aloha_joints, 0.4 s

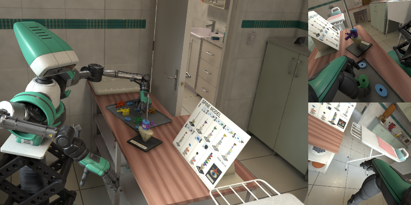R joints 54 133 -49 126 115 -39 2, 371 -456 227, 0 0 -100, 100 0 0, 96, tips 15 -12 123, 21 106 124, 4 106 125, -13 107 122, -28 104 102. L joints 85 62 -84 50 130 -93 -74, 486 433 77, -35 -15 -93, -39 92 0, 40, tips 15 -9 125, 15 -85 126, 7 -43 74, -10 -40 67, -22 -39 59. Torso joints 210. Base. Camera 495 -1348 958, 5 91 -41, 100 -2 7
[1.480, 1.087, -1.460, 0.876, 2.263, -1.628, -1.293, 0.42, 0.015, -0.009, 0.125, 0.015, -0.085, 0.126, 0.007, -0.043, 0.074, -0.010, -0.040, 0.067, -0.022, -0.039, 0.059, 0.948, 2.317, -0.863, 2.206, 2.001, -0.687, 0.035, 1.00, 0.015, -0.012, 0.123, 0.021, 0.106, 0.124, 0.004, 0.106, 0.125, -0.013, 0.107, 0.122, -0.028, 0.104, 0.102, 0.210, 0.000, 0.000, 0.000]

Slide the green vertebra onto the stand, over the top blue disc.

[1.452, 1.046, -1.458, 0.820, 2.254, -1.639, -1.351, 0.42, 0.015, -0.008, 0.124, 0.015, -0.085, 0.126, 0.007, -0.043, 0.073, -0.010, -0.041, 0.066, -0.022, -0.039, 0.059, 0.949, 2.316, -0.863, 2.205, 2.002, -0.687, 0.034, 1.00, 0.015, -0.012, 0.123, 0.021, 0.106, 0.124, 0.004, 0.106, 0.125, -0.013, 0.107, 0.122, -0.028, 0.104, 0.102, 0.210, 0.000, 0.000, 0.000]
